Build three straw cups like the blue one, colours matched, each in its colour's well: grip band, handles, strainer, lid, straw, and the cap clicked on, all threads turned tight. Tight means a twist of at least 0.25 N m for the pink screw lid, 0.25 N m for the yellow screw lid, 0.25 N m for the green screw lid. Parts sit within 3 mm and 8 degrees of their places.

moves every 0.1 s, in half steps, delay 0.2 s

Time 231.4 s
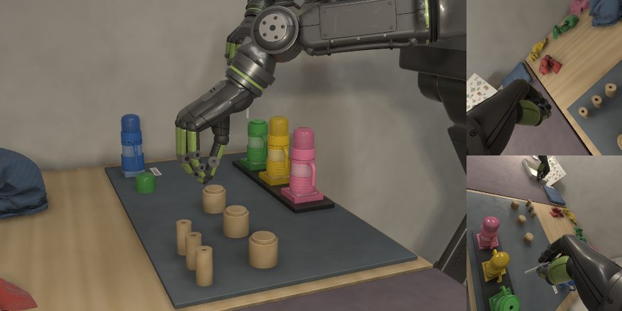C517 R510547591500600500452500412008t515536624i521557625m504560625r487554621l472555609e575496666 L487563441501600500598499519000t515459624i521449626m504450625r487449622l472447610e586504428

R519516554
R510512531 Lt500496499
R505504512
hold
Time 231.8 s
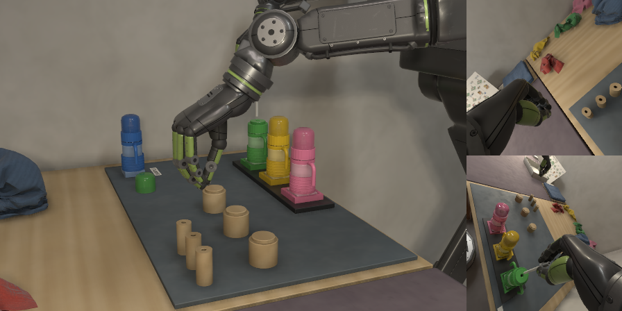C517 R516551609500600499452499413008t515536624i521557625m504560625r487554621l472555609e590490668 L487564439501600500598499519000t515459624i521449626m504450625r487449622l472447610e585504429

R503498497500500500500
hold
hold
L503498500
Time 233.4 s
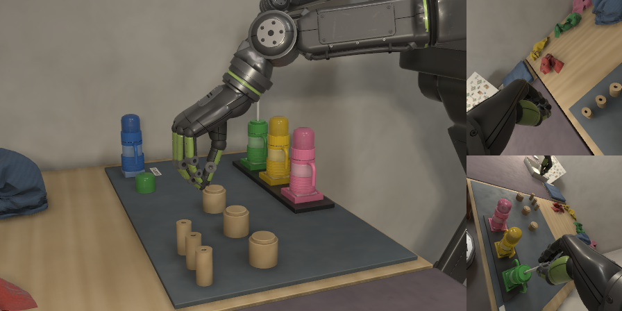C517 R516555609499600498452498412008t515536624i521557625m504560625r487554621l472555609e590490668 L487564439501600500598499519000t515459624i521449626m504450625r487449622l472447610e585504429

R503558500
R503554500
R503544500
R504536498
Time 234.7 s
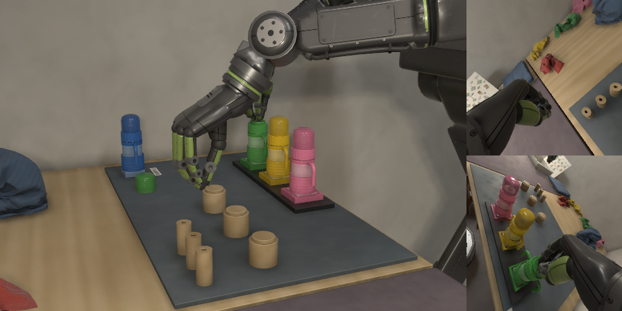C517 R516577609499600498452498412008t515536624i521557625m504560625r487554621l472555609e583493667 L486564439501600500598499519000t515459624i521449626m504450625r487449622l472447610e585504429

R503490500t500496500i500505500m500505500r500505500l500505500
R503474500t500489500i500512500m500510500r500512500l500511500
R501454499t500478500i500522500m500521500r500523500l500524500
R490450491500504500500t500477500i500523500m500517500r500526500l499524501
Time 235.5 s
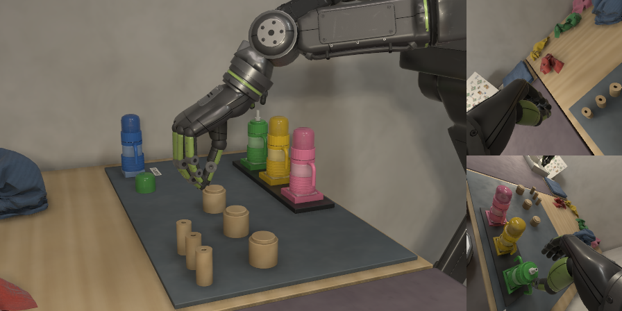C517 R512567607499600498448498415061t515509625i521585626m504584626r487584621l472585610e581494667 L487564439500600500598499519000t515459624i521449626m504450625r487449622l472447610e585504429

R412524446500524500500
R413530447500526503500
R415532448500526503500
R418536448501526501500
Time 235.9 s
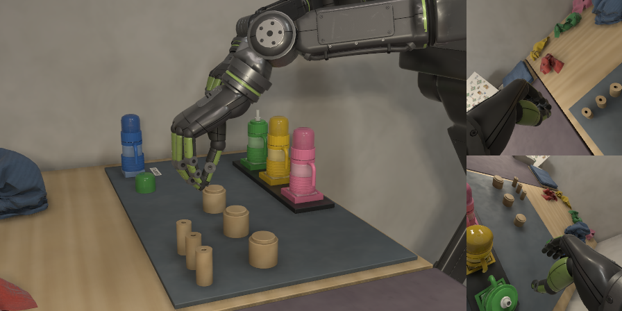C517 R492571595500600499435499424063t515508625i521585626m504586626r487586621l472588609e562504660 L486564439501600500598499519000t515459624i521449626m504450625r487449622l472447610e585504429

R415540448501528501500e426542439
R415542448501528501500e424536429
R416542450501526501500e433540424
R419544452501526501500e439542419
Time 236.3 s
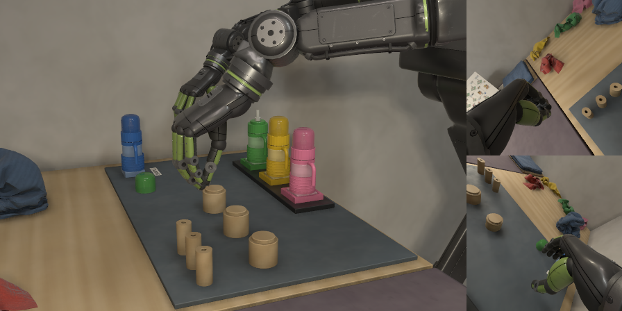C517 R476579586500600499422499437063t515508625i521585626m504586626r487586621l472588609e550512651 L487564439501600500598499519000t515459624i521449626m504450625r487449622l472447610e585504429

R419548452500526500500
R424550453500522503500
R432548459500518503500
R452544470501514501500
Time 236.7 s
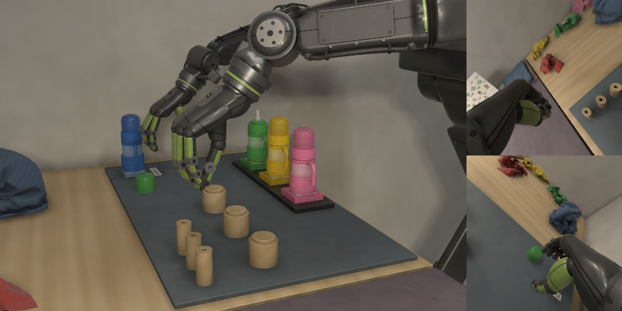C517 R455591573501600499410500456063t515508625i521585626m504586626r487586621l472588609e533522628 L486564439501600500598499519000t515459624i521449626m504450625r487449622l472447610e585504429

R471534482501508501500
R487516494
R499504501500502503500
R503498503
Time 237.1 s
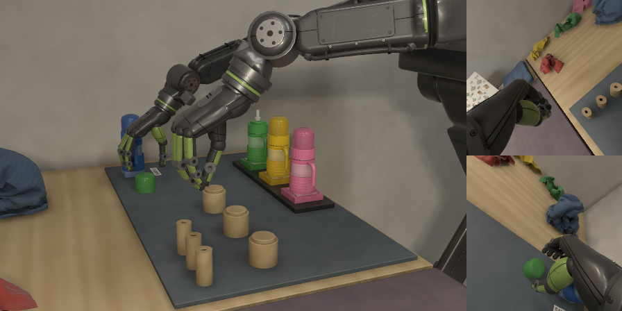C517 R446600567501600499407500463063t515508625i521585626m504586626r487586621l472588609e529527617 L486564439501600500598499519000t515459624i521449626m504450625r487449622l472447610e586504428

hold
R503500500t500504500i500496500m500495500r500495500l500494500
R503512500
R503526500t500504500i500496500m500495500r500495500l500495500
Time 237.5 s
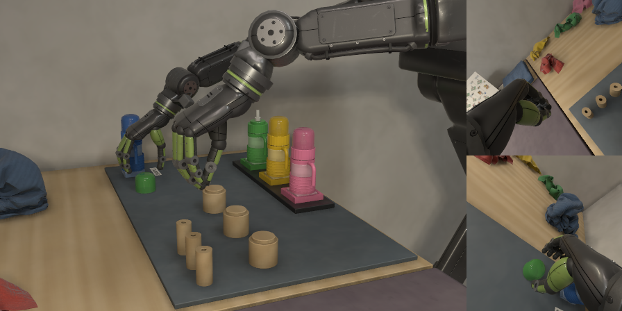C517 R445601568500600499407499464063t515508625i521585626m504586626r487586621l472588609e529527616 L487564439501600500598499519000t515459624i521449626m504450625r487449622l472447610e586504428

R504532501t500504500i500495500m500494500r500495500l500495500
R503530500i500495500m500494500r500495500l500495500
R503520500t500504500i500495500m500494500r500495500l500495500
R504508498t500504500i500494500m500494500r500495500l500495500
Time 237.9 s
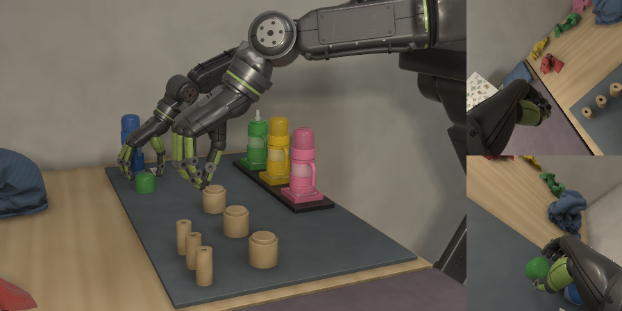C517 R445606568500600499407500464052t515513625i521580626m504580626r487579621l472581609e529530614 L486564439501600500598499519000t515459624i521449626m504450625r487449622l472447610e586504429

R503500500t500504500i500494500m500494500r500496500l500495500
Rt500500499i500499499m500498499r500494500l500495500
Rt501516497i500493498m501496498
Rt502531492i500486497m501493497
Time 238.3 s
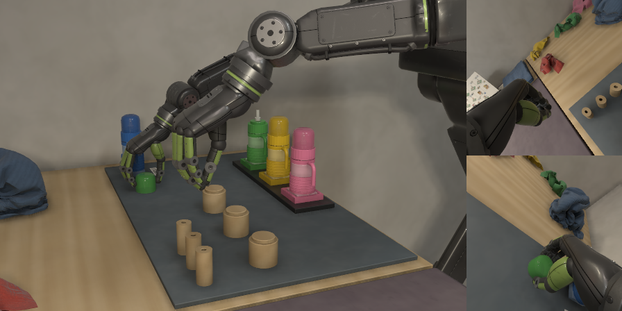C517 R445609568500600499407499464044t515515625i521574626m504573626r487573621l472574609e530532612 L486564439501600500598499519000t515459624i521449626m504450625r487449622l472447610e586504428

Rt503541487i499480495m501489497
Rt503538488
R504494501t504537488i499477494m500485496r500498500l500498500
R510478504
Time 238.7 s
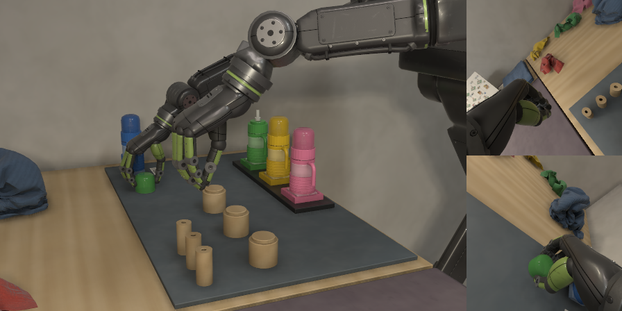C517 R445609568500600499407499464040t515519624i521574625m504574625r487569621l472571609e530532612 L486564439501600500598499519000t515459624i521449626m504450625r487449622l472447610e585504428

R517460508
R537444519e509462562
R556434531e523460582
R569434540e533464586
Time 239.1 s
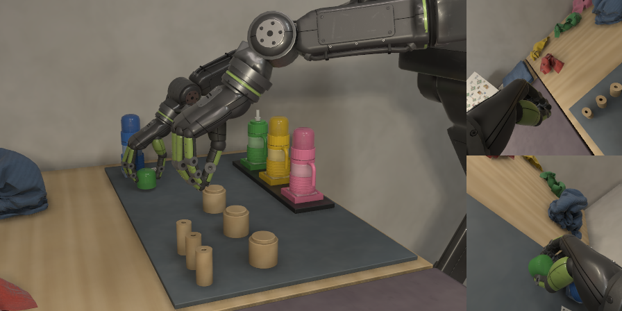C517 R447605569500600499407499464039t515520624i521573625m503573626r487567621l472569609e530530617 L486564439501600500598499519000t515459624i521449626m504450625r487449622l472447610e585504428

R573434541e537460581
R573436541
R576438541
R578440542
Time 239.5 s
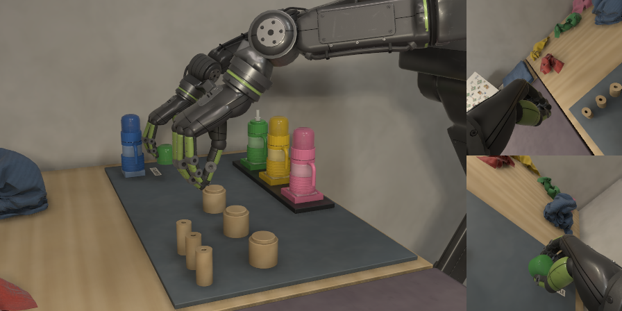C517 R460591577499600499407499464039t515520624i521573625m503573626r487567621l472569609e537520636 L487564439501600500598499519000t515459624i521449626m504450625r487449622l472447610e586504428

R576442544
R578442545
R578444542
R579444544
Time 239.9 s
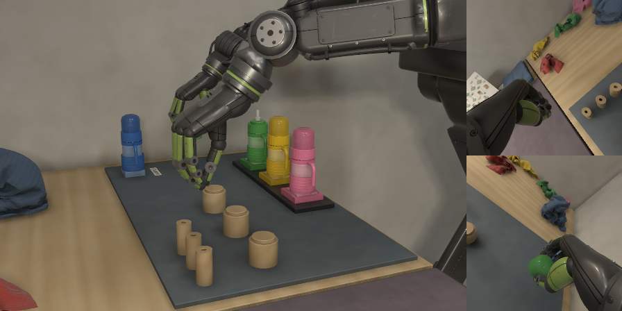C517 R477577587499600499407499464039t515520624i521573625m503573626r487567621l472569609e553509654 L486564439501600500598499519000t515459624i521449626m504450625r487449622l472447610e585504429

R579446544
R580448545
R582452546
R582458546
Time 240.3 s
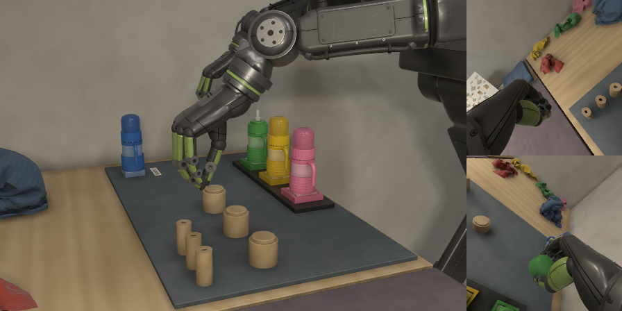C517 R492566596499600499407499464039t515520624i521573625m503573626r487567621l472569609e565502662 L486564439501600500598499519000t515459624i521449626m504450625r487449622l472447610e585504429

R579466544e595460520
R564486536
R547510526
R525540514
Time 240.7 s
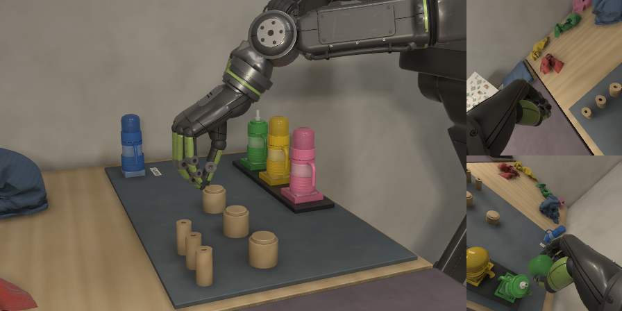C517 R509558606499600499407499464039t515520624i521573625m503573626r487567621l472569609e586491668 L487564439501600500598499519000t515459624i521449626m504450625r487449622l472447610e585504429

R507560504
R501560499
R501544499
R504520498
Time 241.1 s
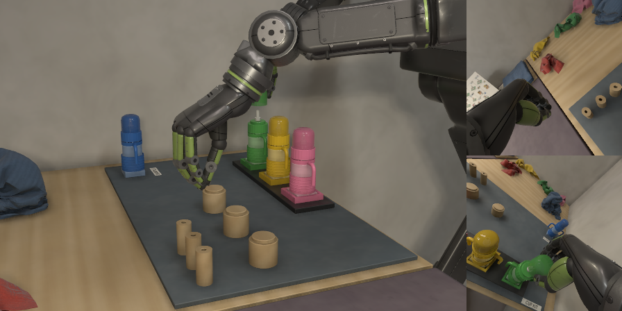C517 R515565610500600499407499464039t515520624i521573625m503573626r487567621l472569609e591489668 L487564439501600500598499519000t515459624i521449626m504450625r487449622l472447610e585504429

R506502500
Rt502538487
hold
R501498499
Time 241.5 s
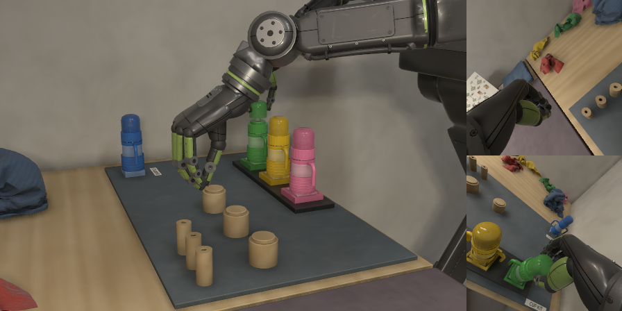C517 R516571610500600499407499464040t516519624i521574625m503573626r487567621l472569609e588491668 L487564439501600500598499519000t515459624i521449626m504450625r487449622l472447610e585504429

R498500496500500497500
R498502493501500496500
R500506494500500497500
R503510497
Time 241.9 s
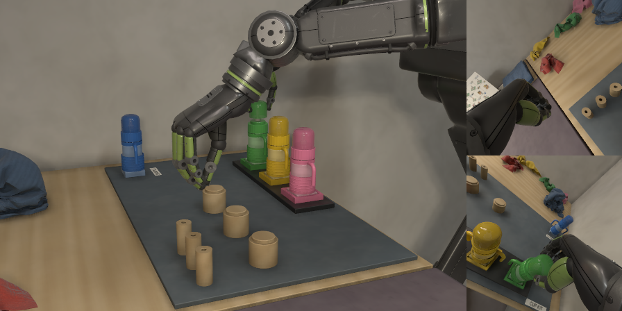C517 R515572609501600499407500464040t515519624i521574626m503574626r487567621l472569609e588491668 L486564439501600500598499519000t515459624i521449626m504450625r487449622l472447610e585504429

R503512500
R503512500
R503514497
R501514499
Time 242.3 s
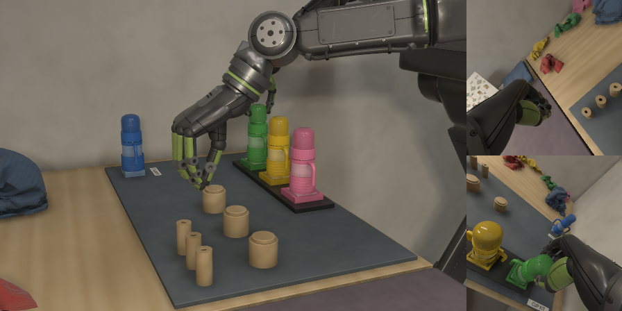C517 R515574609502600499407501464040t515519624i522574626m503574626r487567621l472569609e586492668 L486564439501600500598499519000t515459624i521449626m504450625r487449622l472447610e585504429

R503518500
R503524500
R503528503t504539486m501486496
R503530503
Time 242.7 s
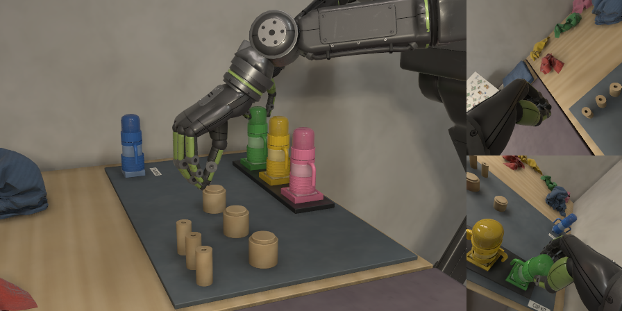C517 R515576609501600499407500464040t515519624i521574625m503573626r487567621l472569609e584493668 L487564439500600500598500519000t515459624i521449626m504450625r487449622l472447610e585504429

R503530503
R503524503
R503510503
R503496503
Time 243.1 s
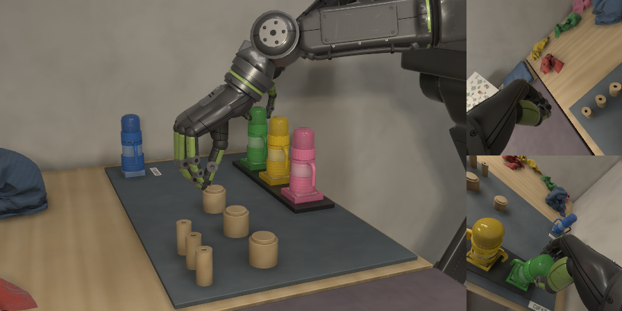C517 R515577608500600499407500464040t514518624i521573625m503573625r487567621l472569609e584493668 L487564439500600500598500519000t515459624i521449626m504450625r487449622l472447610e585505429

R503494503
hold
hold
hold
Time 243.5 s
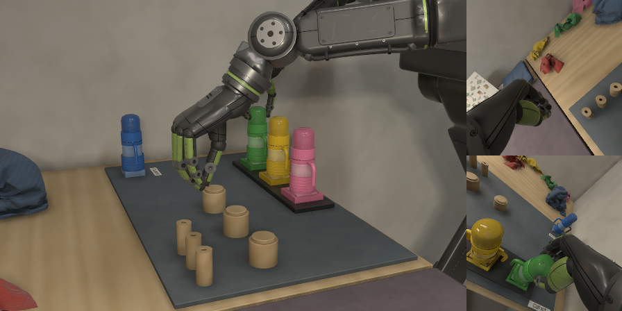C517 R515576609501600499407501464040t514518624i522573625m503573625r487567621l472569609e584493668 L486564439501600500598499519000t515459624i521449626m504450625r487449622l472447610e585505429

hold
hold
Rt502521496i499488498m501493498
R503494500t500501500i500499500m500499500
Rt500498500i500502500m500502500r500502500l500502500
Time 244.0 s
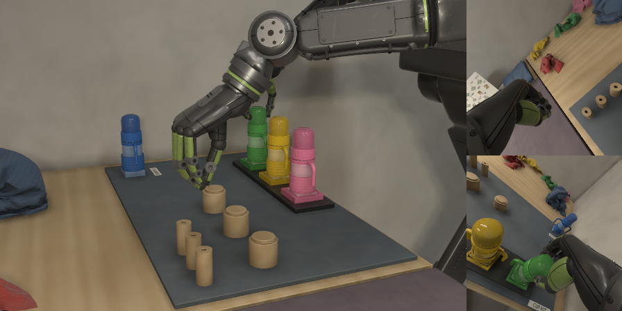C517 R515576609501600499407501464041t514518624i522573625m503573626r487567621l472569609e585492668 L486564439501600500598499519000t515459624i521449626m504450625r487449622l472447610e585504429

R503490497t500497500i500504500m500504500r500505500l500505500
R503472497t500491500i500510500m500510500r500515500l500516500
R500454497500498500500t501480499i499521499m501520499r500526500l500524498
R488442495500492500500t501485500i499516500m501516500r500521500l500520497e511500502
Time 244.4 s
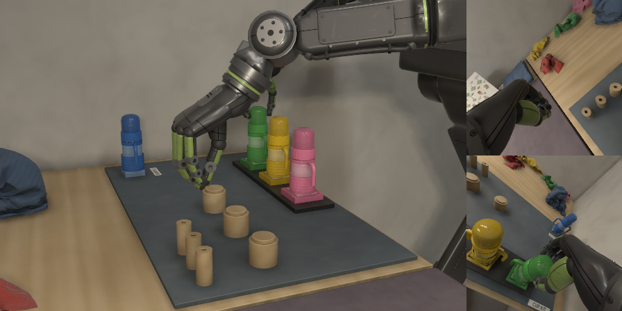C517 R515575609502600499407501464048t514514624i522577626m503577626r487570621l472573609e585492668 L486564439501600500598499519000t515459624i521449626m504450625r487449622l472447610e585504429

R473436492501486501500t501492500i499508500r500512500e497504500
R450442484501476501500e469512496
R432450477501468501500t500501500
R423462475500468503500
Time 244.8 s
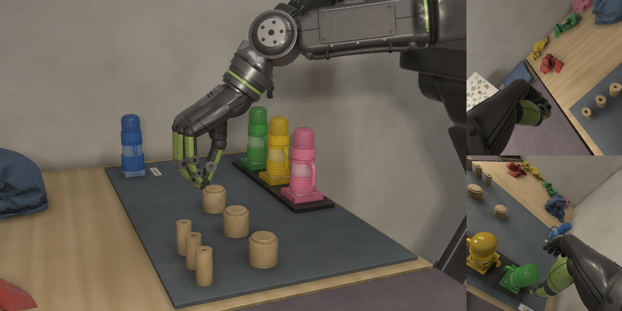C517 R510562608501600500410501457082t515498624i521595626m504595626r487594622l472596607e587491668 L487564439500600500598499519000t515459624i521449626m504450625r487449622l472447610e585504429

R428474476500470503500
R447494482499478501500
R470508489499486501500
R488510495
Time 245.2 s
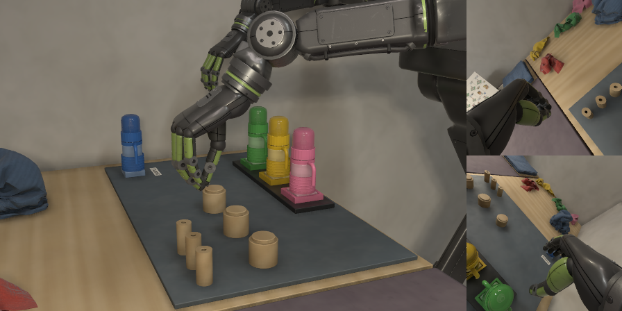C517 R494556603500600500422500437081t515499624i521594626m504595626r487595622l472596607e574497665 L486564439501600500598499519000t515459624i521449626m504450625r487449622l472447610e585504429

hold
hold
hold
hold
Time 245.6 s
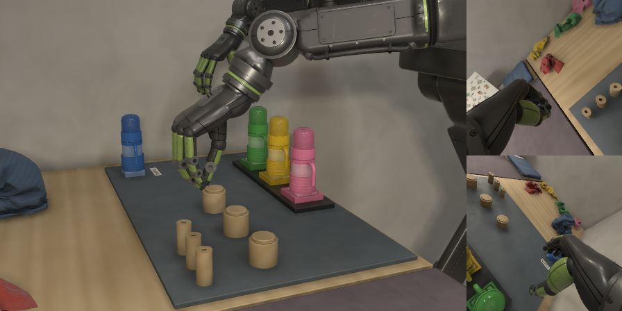C517 R491558602500600499425500434081t515499624i521594626m504595626r487595622l472596607e569499664 L487564439501600500598499519000t515459624i521449626m504450625r487449622l472447610e585504429

hold
hold
hold
hold
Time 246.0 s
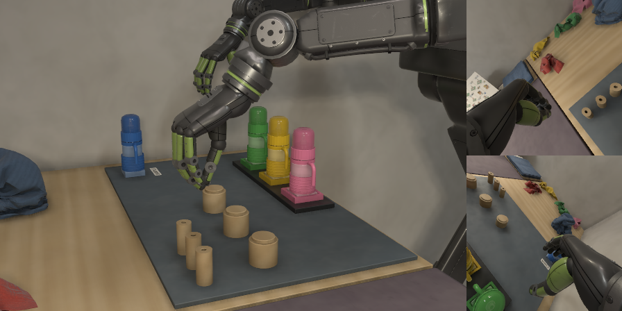C517 R491558602500600499425500434081t515499624i521594626m504595626r487595622l472596607e569499664 L486564439501600500598499519000t515459624i521449626m504450625r487449622l472447610e585504429

hold
hold
hold
hold
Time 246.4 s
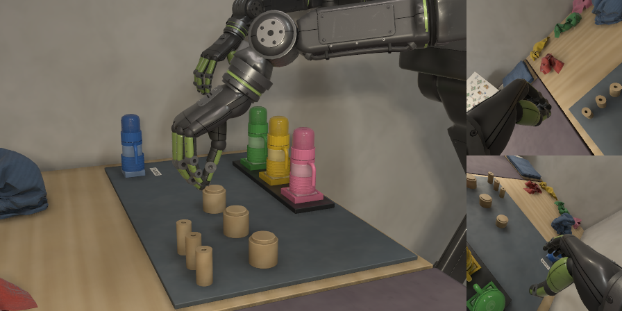C517 R491558602500600499425500434081t515499624i521594626m504595626r487595622l472596607e569499664 L486564439501600500598499519000t515459624i521449626m504450625r487449622l472447610e585504429

done
